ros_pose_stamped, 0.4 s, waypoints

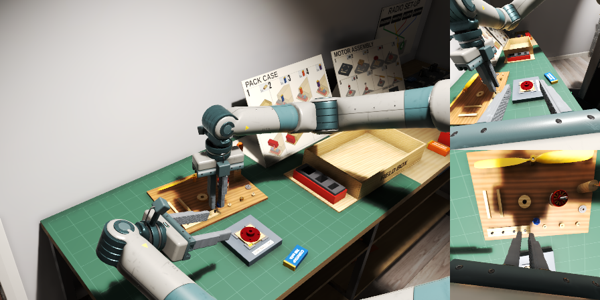R 659 -177 57, -1 1 -100, -76 -65 0, 16. L 610 -9 137, -49 -79 -37, -85 53 0, 70. Base. Camera 392 681 835, 23 -80 -56, -95 -31 5
right_pose: {position: {x: 0.6588, y: -0.1768, z: 0.0568}, orientation: {x: -0.907, y: 0.421, z: 0.005, w: 0.001}}
right_gripper: {position: 0.0161}
left_pose: {position: {x: 0.6097, y: -0.0094, z: 0.1371}, orientation: {x: 0.404, y: -0.723, z: 0.272, w: 0.490}}
left_gripper: {position: 0.0696}
base: {forward: 0.0000, left: 0.0000, turn_left: 0.000}

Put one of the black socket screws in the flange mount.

right_pose: {position: {x: 0.6608, y: -0.1788, z: 0.0301}, orientation: {x: -0.907, y: 0.421, z: 0.004, w: 0.000}}
left_pose: {position: {x: 0.6096, y: -0.0095, z: 0.1371}, orientation: {x: 0.404, y: -0.723, z: 0.271, w: 0.491}}
